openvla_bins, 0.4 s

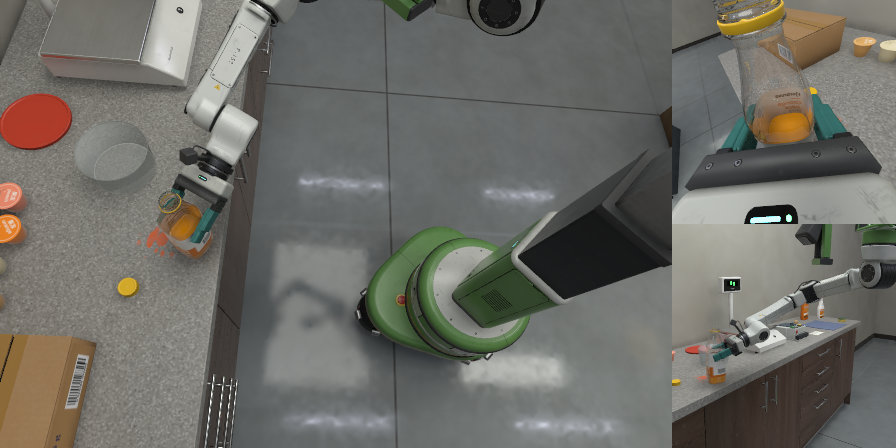R -307 7 827, -48 87 -3, -87 -48 10, 68. Camera 1829, 9 -37 -92

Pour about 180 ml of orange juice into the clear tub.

123 104 95 117 148 132 170
